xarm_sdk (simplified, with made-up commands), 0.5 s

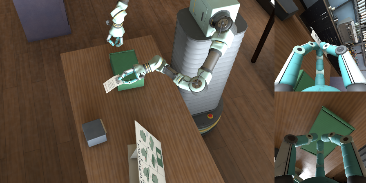R 616 -80 218, 12 0 -99, -99 4 -12, 9, tips 0 -15 142, 9 6 140, -9 5 140. L 661 216 223, 97 4 -23, 23 1 97, 0, tips 0 6 146, 6 -5 145, -5 -5 146. Base. Camera 906 1322 1586, -18 -58 -80, -96 29 1
right.set_servo_cartesian([616.5, -80.2, 217.6, -173.0, 0.0, -92.0])
right.set_gripper_position(51)
right.move_thumb(0.0, -15.2, 142.1)
right.move_index(9.3, 5.6, 140.5)
right.move_middle(-9.3, 5.3, 140.4)
left.set_servo_cartesian([661.3, 216.5, 223.5, 103.2, 0.2, 92.6])
left.set_gripper_position(0)
left.move_thumb(0.0, 6.5, 146.5)
left.move_index(5.6, -4.5, 145.4)
left.move_middle(-5.3, -4.5, 145.7)
base.move(0.0, 0.0, 0.0)

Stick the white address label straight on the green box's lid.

right.set_servo_cartesian([622.9, -83.1, 212.5, -171.9, -0.1, -92.0])
right.set_gripper_position(193)
right.move_thumb(0.0, -24.2, 146.1)
right.move_index(20.3, 11.6, 146.5)
right.move_middle(-21.3, 12.3, 146.4)
left.set_servo_cartesian([577.9, 96.8, 196.9, 103.9, 0.1, 90.1])
left.set_gripper_position(56)
left.move_thumb(0.0, -9.1, 137.4)
left.move_index(-12.2, 7.2, 132.1)
left.move_middle(13.2, 7.2, 132.0)
base.move(0.1, 0.0, 0.0)
